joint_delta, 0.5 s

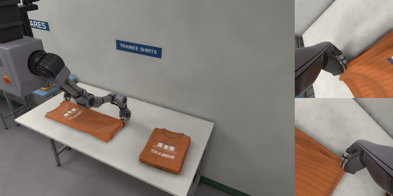R joints 26 1 44 2 -57 -1, 519 -280 835, -40 0 -92, 92 1 -40, 0, tips 16 44 122, 21 59 125, 5 58 125, -11 52 122, -29 53 109. L joints 29 5 40 6 -55 -5, 521 326 836, -40 0 -92, -92 0 40, 0, tips 15 -43 122, 21 -58 125, 5 -57 125, -11 -52 122, -29 -53 109. Torso joints 660. Base. Camera -583 -1060 1900, 76 38 -53, 46 -89 2

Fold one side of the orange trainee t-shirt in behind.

R531499431497559501500t502521490i499482493m500492496r500500500l500500500 L530498433501558498500t503477488i499517493m500509496r500500500l500500500 B500500500
